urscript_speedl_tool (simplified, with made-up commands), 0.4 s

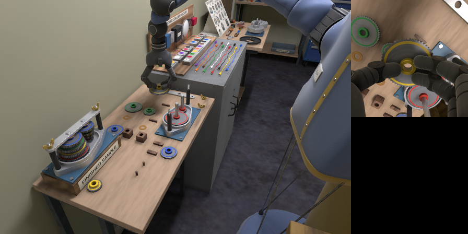R -71 531 972, -1 100 1, 98 1 18, 16, tips 0 -24 159, 15 15 161, -15 14 161. Base. Camera 656, 0 58 81, 100 0 0

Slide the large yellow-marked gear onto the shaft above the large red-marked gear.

speedl(in_tool([-0.199, 0.083, -0.064, 0.01, 0.02, 0.06]), a=5)
rq_move(253)
set_thumb([0.000, 0.000, 0.000])
set_index([0.000, 0.000, 0.000])
set_middle([0.000, 0.000, 0.000])
set_base([0.000, 0.000, 0.000])
